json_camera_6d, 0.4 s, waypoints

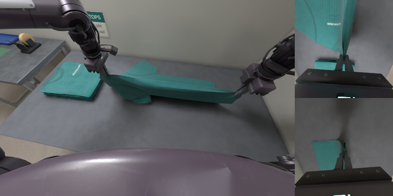R 400 -23 467, 1 48 88, -18 87 -47, 4. L -209 -116 527, 1 47 88, -19 87 -46, 6. Base. Head 0 57. Camera 568, 0 -54 -84
{"right": {"position": [0.400, -0.023, 0.467], "rotation": [0.983, 0.153, -0.098, -0.181, 0.866, -0.467], "gripper": 0.004}, "left": {"position": [-0.209, -0.116, 0.527], "rotation": [0.983, 0.158, -0.098, -0.185, 0.866, -0.465], "gripper": 0.006}, "base": [0.000, 0.000, 0.000], "head": [-0.002, 0.999]}

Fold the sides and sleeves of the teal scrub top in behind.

{"right": {"position": [0.403, -0.049, 0.454], "rotation": [0.983, 0.149, -0.103, -0.180, 0.870, -0.458], "gripper": 0.000}, "left": {"position": [-0.207, -0.142, 0.514], "rotation": [0.983, 0.157, -0.099, -0.184, 0.871, -0.455], "gripper": 0.007}, "base": [0.000, 0.000, 0.000], "head": [-0.002, 0.999]}
